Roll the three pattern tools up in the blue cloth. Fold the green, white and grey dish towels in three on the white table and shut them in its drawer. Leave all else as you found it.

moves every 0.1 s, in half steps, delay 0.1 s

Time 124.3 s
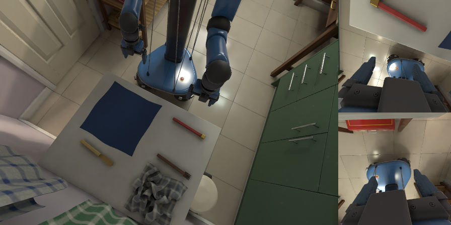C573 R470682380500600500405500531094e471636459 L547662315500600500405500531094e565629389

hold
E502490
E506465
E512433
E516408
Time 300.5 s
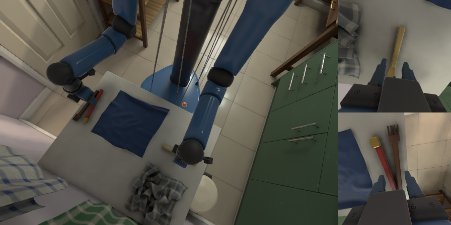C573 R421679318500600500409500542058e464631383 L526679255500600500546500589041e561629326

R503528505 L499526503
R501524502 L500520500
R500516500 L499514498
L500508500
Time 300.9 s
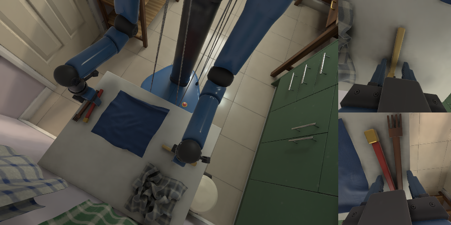C573 R421684319500600500408500540060e466632385 L526684255500600500547500588041e561629327

hold
hold
R500500500
R500500500500500500460 L500498500500500500460
R500500500500500500460
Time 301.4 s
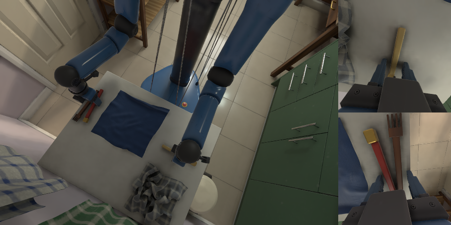C573 R421685319500600500408500540060e466632385 L526685255500600500547500588041e561629327

R500500500500500500460
R500498500500500500460
R500498500500500500462
hold
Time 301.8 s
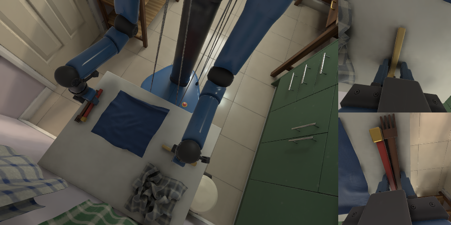C573 R421685319500600500408500540030e466632385 L526685255500600500547500588026e561629327

hold
hold
hold
hold
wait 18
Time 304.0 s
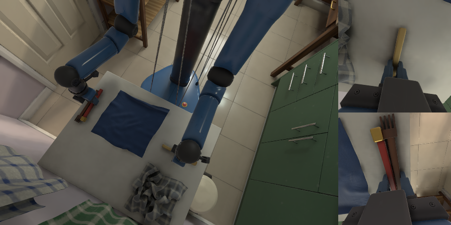C573 R421685319500600500408500540029e466632385 L526685255500600500547500588013e561629327

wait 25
R500492500 L500490500
R502484499 L498480501
R502476499 L496468502
R504472498 L496462504501502502500
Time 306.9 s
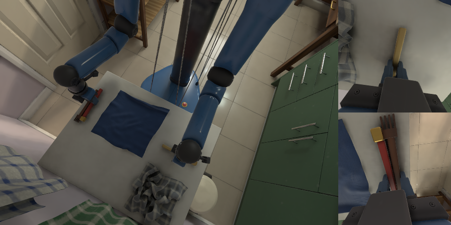C573 R421683319500600500408500540029e466632385 L526683255500600500547500588013e561629327

R511474495500492500500 L494466505
R516480492500484500500 L490476507
R520488486500474500500 L489486505
R525494483500468500500 L489492505
